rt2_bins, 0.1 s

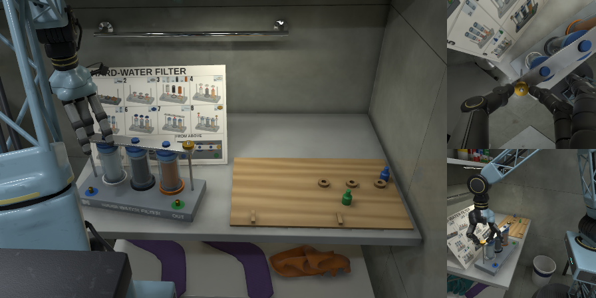R 643 200 202, 0 0 -100, -75 -66 0, 28, tips 0 -26 176, 30 95 176, 0 24 178, -30 94 177. Base. Camera -258 -244 780, 81 7 -58, 6 -100 -3

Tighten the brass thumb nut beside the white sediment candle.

0 128 128 128 128 128 163 201 128 128 128 128 128 128 128 129 128 128 128 128 128 128 128
